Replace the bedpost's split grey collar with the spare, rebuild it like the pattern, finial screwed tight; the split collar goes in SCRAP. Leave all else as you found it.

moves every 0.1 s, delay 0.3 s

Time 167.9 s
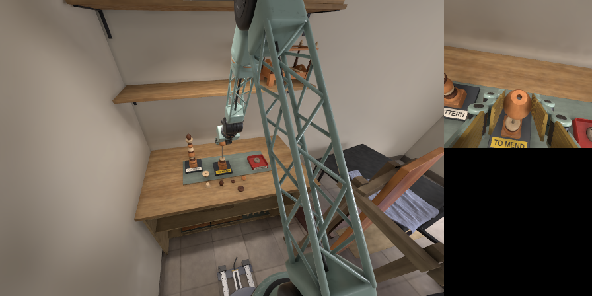C538 R503657466486577563598500521050e525484364

R500544499
R500540499
R500535500
R500524499
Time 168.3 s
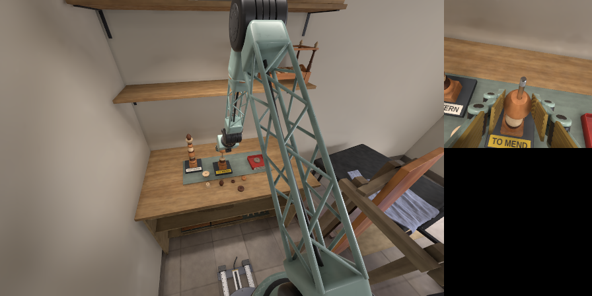C538 R503674465486577563598500521050e523495375

R500515499500500500516
R500507499
hold
R500500500
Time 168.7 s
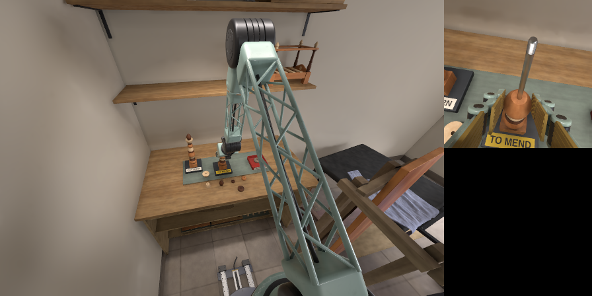C538 R503687465486576563598500521050e521508384

hold
hold
R502498493
R504496484
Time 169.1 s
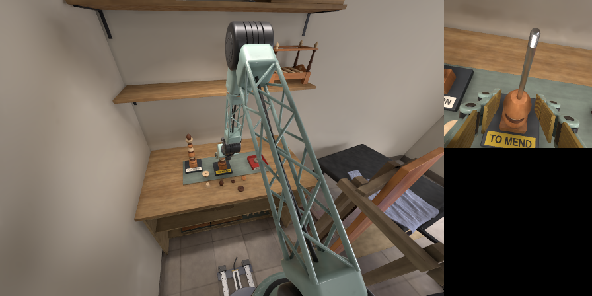C538 R503688466486576563598500521066e521509385

R507494471
R511494462500501500503
R518498456
R525504453499502500500
